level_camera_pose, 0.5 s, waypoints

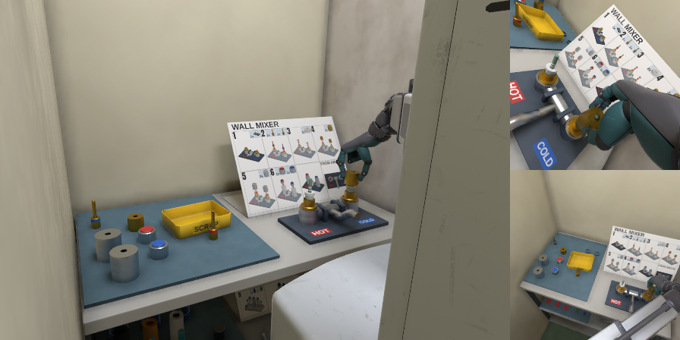R 290 299 996, 0 100 0, -79 0 61, 34, tips 15 21 122, 24 69 123, 6 70 123, -8 29 64, -17 31 57. Base. Camera 433, 1 28 96, 100 -2 0
R573575499500600500421500561034t500500500i500500500m500500500r500500500l500500500 B500500500

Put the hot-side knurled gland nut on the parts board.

R568560499500600500421500561019t501514497i499492499m500492498r500500499l501499502
